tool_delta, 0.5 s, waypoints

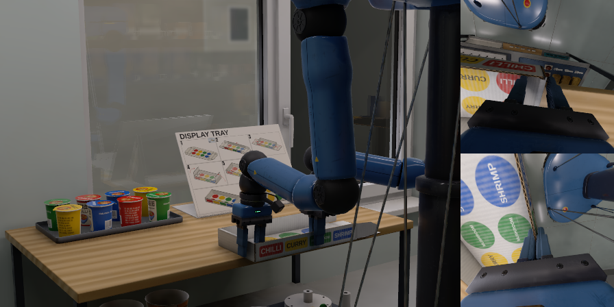R 227 512 1732, 0 100 0, 54 0 -84, 6. L 44 513 1646, -6 100 -3, -84 -7 -54, 40. Base. Camera 1357, 0 16 99, 100 2 0

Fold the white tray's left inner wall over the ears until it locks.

R500499500499500502494 L500507502500500500460 B500500500
